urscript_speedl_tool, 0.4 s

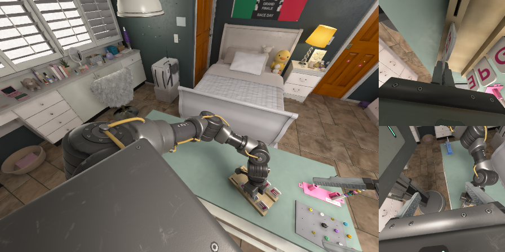R 278 310 59, -68 64 35, 40 -8 91, 110. L 329 725 200, 19 95 -26, 81 0 59, 3. Base. Camera 797, 0 72 69, 100 0 0

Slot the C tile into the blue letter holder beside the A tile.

speedl(in_tool([0.000, 0.000, 0.000, 0.00, 0.00, 0.00]), a=5) # right
rq_move(0) # right
speedl(in_tool([-0.026, 0.000, -0.073, 0.02, 0.00, 0.04]), a=5) # left
rq_move(255) # left
set_base([0.000, 0.000, 0.000])
